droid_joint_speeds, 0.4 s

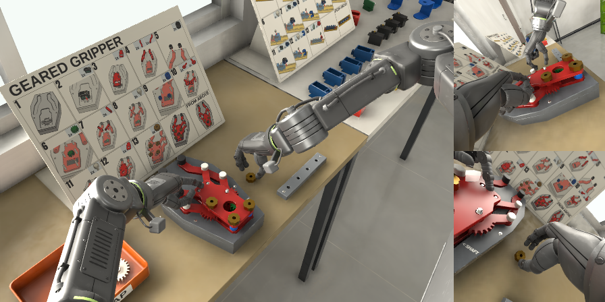R joints 87 55 -105 122 41 -70 86, 497 -191 34, 0 0 -100, 99 -10 0, 27, tips 13 19 104, 20 60 105, 5 59 105, -8 34 56, -18 33 50. L joints 80 26 -95 73 132 -48 -49, 539 -17 53, -21 -27 -94, -21 95 -22, 0, tips 28 -65 79, 25 -94 102, 5 -34 54, -8 -31 50, -18 -31 46. Torso joints 605. Base. Camera 199 316 701, 40 -56 -72, -80 -59 1

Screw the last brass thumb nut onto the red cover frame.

[-0.08, -0.02, -0.02, -0.04, -0.10, 0.04, 0.04, 0.66, 0.000, 0.000, 0.000, 0.000, 0.000, 0.000, 0.000, 0.000, 0.000, 0.000, 0.000, 0.000, 0.000, 0.000, 0.000, 0.00, 0.00, 0.00, 0.00, 0.00, 0.00, 0.00, 1.00, 0.000, 0.000, 0.000, -0.003, 0.001, 0.000, 0.000, 0.000, 0.000, 0.000, 0.000, 0.000, 0.000, 0.000, 0.000, 0.000, 0.000, 0.000, 0.000]
